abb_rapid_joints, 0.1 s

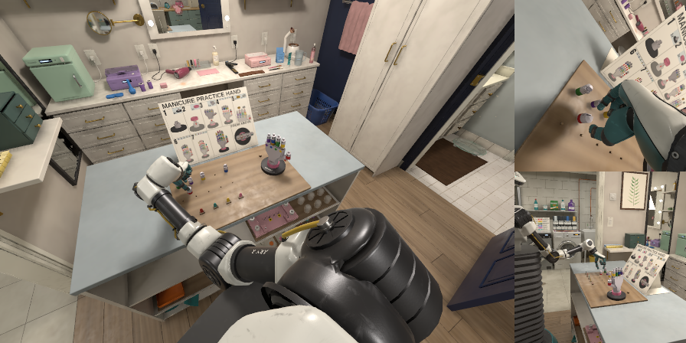R joints 33 -8 71 -34 -73 21, 597 -243 71, -9 -23 -97, 93 -37 0, 18, tips 15 24 124, 15 69 125, 6 43 74, -10 40 66, -22 39 59. Torso joints 375. Base. Head -48 46. Camera 57 -62 677, 45 -52 -73, -74 -67 2
MoveAbsJ [32.6,-8.2,70.7,-33.9,-73.1,20.8], vmax, fine, tool0;
g_MoveTo 17.6;
Set_thumb [14.7,23.8,124.1];
Set_index [14.9,69.3,125.4];
Set_middle [6.1,43.4,74.0];
Set_ring [-9.9,39.8,65.8];
Set_little [-21.6,38.6,59.3];
Set_torso [375.4];
Set_base [0.0,0.0,0.0];
Set_head [-47.9,45.8];

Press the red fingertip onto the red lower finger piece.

MoveAbsJ [32.3,-8.0,70.6,-33.5,-72.3,20.6], vmax, fine, tool0;
g_MoveTo 18.0;
Set_thumb [14.5,23.6,124.1];
Set_index [14.6,69.4,125.4];
Set_middle [6.0,43.4,74.7];
Set_ring [-9.9,39.6,65.2];
Set_little [-21.4,38.6,59.3];
Set_base [0.1,0.1,0.0];
Set_head [-47.7,45.8];
